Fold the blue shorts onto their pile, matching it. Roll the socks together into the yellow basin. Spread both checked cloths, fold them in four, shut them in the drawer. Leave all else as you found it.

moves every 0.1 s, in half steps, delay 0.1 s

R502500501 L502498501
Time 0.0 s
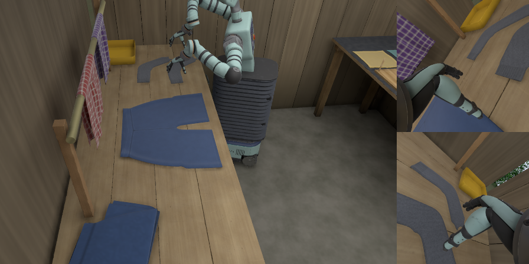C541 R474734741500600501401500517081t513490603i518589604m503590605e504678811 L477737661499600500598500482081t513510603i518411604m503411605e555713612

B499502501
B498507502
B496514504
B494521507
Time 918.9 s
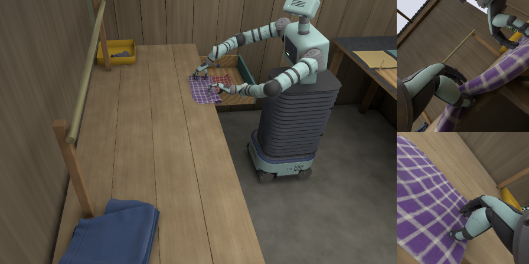C541 R514769694500600500402500480044t512511605i517567606m503568605e580729761 L531767653420560499560580500035t513485604i518438605m503437605e607721596

Lt500496500i500504500m500504500
Ri500500499 Lt500495500i500504500m500504501
Li500504500m500504501
Lt500494500i500504500m500504500
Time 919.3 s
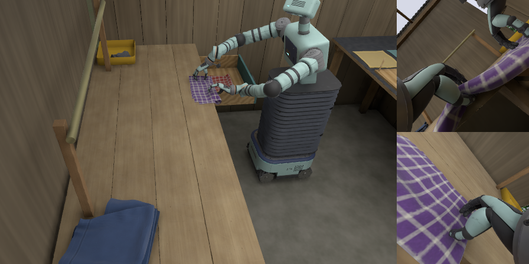C541 R514769694499600500402499480044t513511605i518567605m504568606e580729761 L531767653420561499560580500028t513483605i518443605m503442605e607721596

Rm500501500 Lt500494500i500504501m500506500
Lt500498499i500504500m500505499
Li500505500m500505500
Rt499500500i500500501 Li500506500m500505500
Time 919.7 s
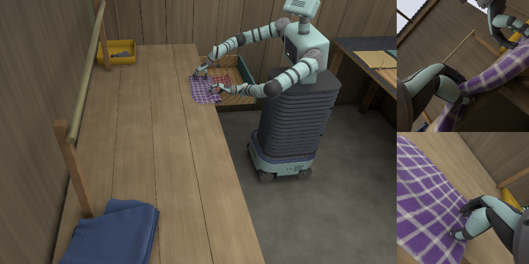C541 R514769694500600500402500480044t513511605i518568605m504568605e580729761 L531767653420561499561580500022t513482605i518447606m503448605e607721596

Rm499500501 Lt500498500i500505500m500505500
Lt500498500i500506500m500505500
Li500506500m500505500
Li500506499m500505500
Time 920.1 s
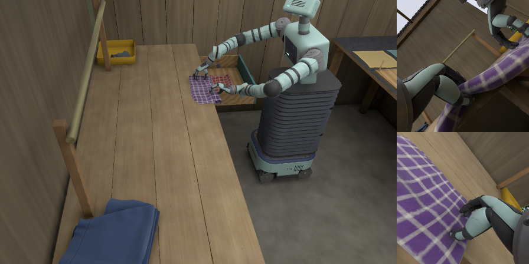C541 R514769694500600500402500480044t513511605i518568606m503568605e580729761 L531767653420560499560580500017t513483605i518454606m503454605e607721596

Li500507498m500505500
Lm500506500
Lt500490498m500503498
Lt501474493i498512494m501507495
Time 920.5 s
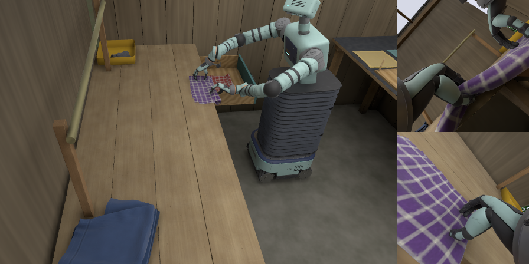C541 R514769694500600500402499480044t512511605i518568606m503568605e580729761 L531767653420560499560580500011t513484605i518460605m503459606e607721596

Lt503462485i497520489m501511493
Rm500501500 L498500499t504462482i497520487m501511493
Ri500500499 Lt504463482
Rt500500499m500500499 L498500499t504462481i497520486m501511493
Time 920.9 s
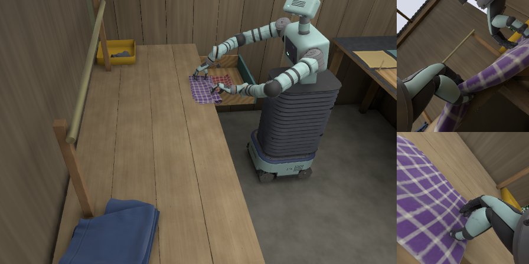C541 R514769694499600500402499480044t512511605i518568606m503568605e580729761 L532767653421561499561579500002t514478604i517464603m504462604e607721596

L498500499501500503500t504462481i497521486m501512493
Lt504462481
Rm500500501 Li496521486m501512493
L498500499t504461481
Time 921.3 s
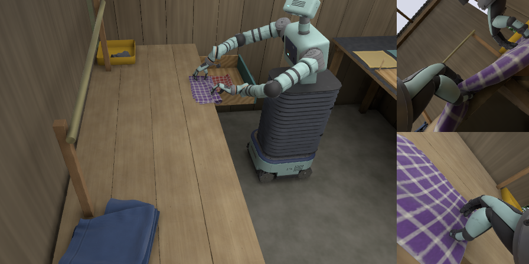C541 R514769694500600500402500480044t513511604i518568605m503568605e580729761 L532767653420560500560580501001t514476604i518463604m504463605e607721596

Rt500500501 Lm501512493
Ri500499501m500499501 L498500499t504461480
L500502500t504461480
L500502500
hold
L501502498
Lt504461480
L503500499
